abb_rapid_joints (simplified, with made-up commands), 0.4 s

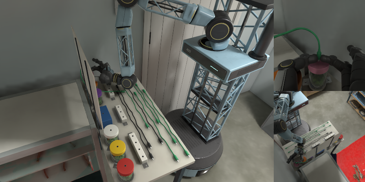R joints 37 71 22 117 16 -102 72, 716 -338 960, 68 -73 1, -73 -68 0, 5, tips 0 -16 158, 30 95 176, 0 12 161, -30 95 177. Torso joints 625. Camera 910 665 1678, -36 -65 -67, -88 47 1
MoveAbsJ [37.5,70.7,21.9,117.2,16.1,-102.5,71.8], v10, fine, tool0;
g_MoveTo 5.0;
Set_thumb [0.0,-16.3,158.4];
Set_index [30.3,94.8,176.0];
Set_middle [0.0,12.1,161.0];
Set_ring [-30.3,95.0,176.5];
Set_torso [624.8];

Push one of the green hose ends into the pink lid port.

MoveAbsJ [37.5,70.4,21.9,117.6,16.2,-102.5,71.7], v10, fine, tool0;
g_MoveTo 10.5;
Set_thumb [0.0,-20.0,158.3];
Set_index [30.3,94.5,176.1];
Set_middle [0.0,15.1,161.1];
